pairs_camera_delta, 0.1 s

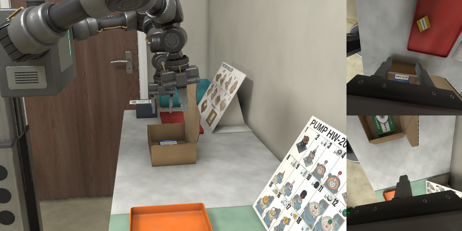R 34 -26 1085, 15 94 30, 98 -18 7, 0. L -48 -23 1529, 2 96 28, 100 -3 6, 63. Base. Camera 536, -2 -96 -28

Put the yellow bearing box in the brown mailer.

R: position x=+0 y=+0 z=-1 | L: position x=+4 y=-3 z=+42 rotation rx=+0.4 ry=+11.3 rz=+3.5 grip=-3
